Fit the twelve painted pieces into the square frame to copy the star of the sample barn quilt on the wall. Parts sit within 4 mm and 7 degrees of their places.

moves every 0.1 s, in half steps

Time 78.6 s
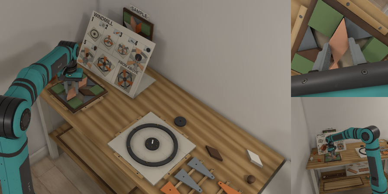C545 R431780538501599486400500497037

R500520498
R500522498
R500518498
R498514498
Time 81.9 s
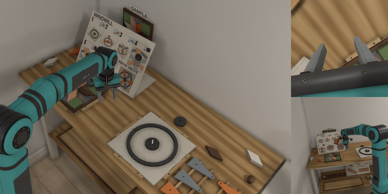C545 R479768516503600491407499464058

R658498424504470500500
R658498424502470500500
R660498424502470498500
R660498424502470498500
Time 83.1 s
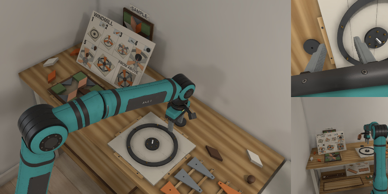C545 R556768481502600499436500423058

R658500426500470502500
R656500425500470502500
R646504432500472502500
R629510439500476500500
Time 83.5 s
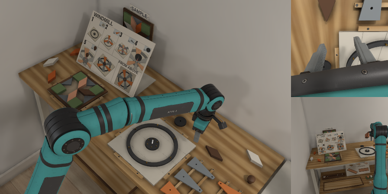C545 R581768469500600500450500413058

R603518452500480500500
R578528464500486500500
R546530479
R523528490500496498500
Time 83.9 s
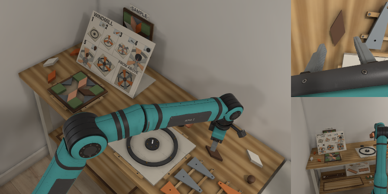C545 R596772463499600500458500409058

R506516497
hold
hold
R498500500
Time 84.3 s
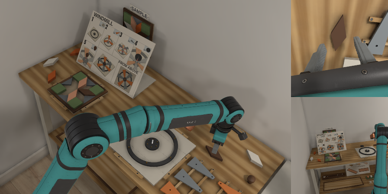C545 R597774462500600500459500409058

hold
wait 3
R498496502
hold
hold
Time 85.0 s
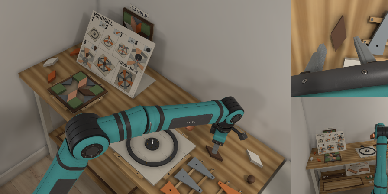C545 R597774462500600500459500409058

R500514502500502500493
R502530502500506502500
R504544500
R502548500500506500500
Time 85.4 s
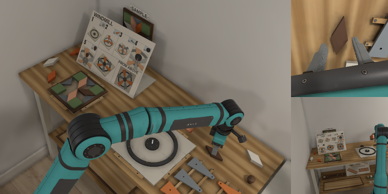C545 R598780462499600500457500410051

R500544500
R498538500
R498528500
R498516500
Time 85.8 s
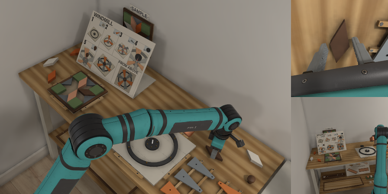C545 R598786462500600500456500410051

R498506500
hold
hold
R498498502500500500480
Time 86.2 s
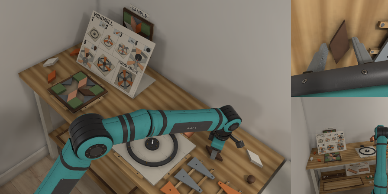C545 R598787462500600500456500410050

hold
hold
hold
R498490500
R498480500498500500493
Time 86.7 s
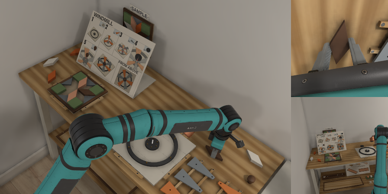C545 R598786462500600500456500410037

R498464500498500500504
R498448500
R498448500500500500500
R498462500
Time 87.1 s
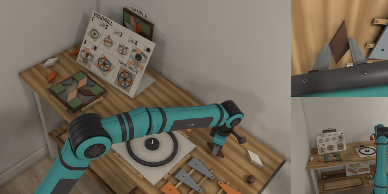C545 R598779462500600500456499410037

hold
hold
hold
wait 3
R494484501
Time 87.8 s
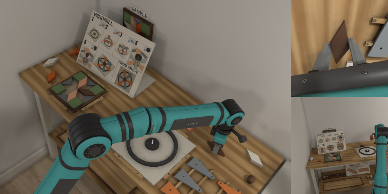C545 R598778462500600500456499410037

R489472505502496500500
R473456513502494500500
R453450523500492500500
R426452537500492498500
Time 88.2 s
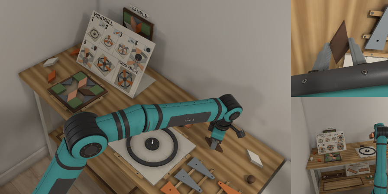C545 R594772465500600500458500409037

R402462550500490498500
R379472564500490500500
R362482573500490500500
R351490579500488502500
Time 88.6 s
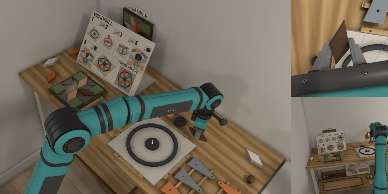C545 R575768475500600500464500407037

R347494581500488502500
R345496581502488502500
R345498579502488500500
R345498579502488500500
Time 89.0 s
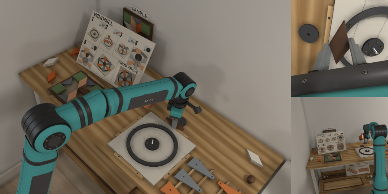C545 R550768488501600500470500405037

R345498579502488502500
R345498581500488502500
R345498581500490502500
R345496581500488502500
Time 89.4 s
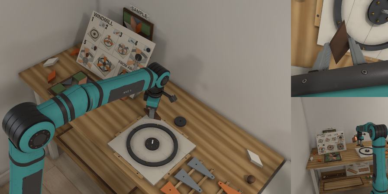C545 R525768501501600499476500403037

R347498579502488502500
R347496579502488502500
R347498579502490502500
R345498581502488500500
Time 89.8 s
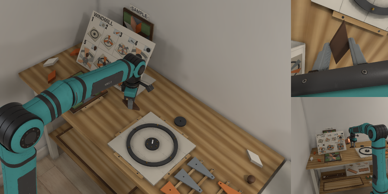C545 R501768514500600499482500402037

R345498581502488500500
R345498581502488502500
R347498579502488502500
R347498579500488502500
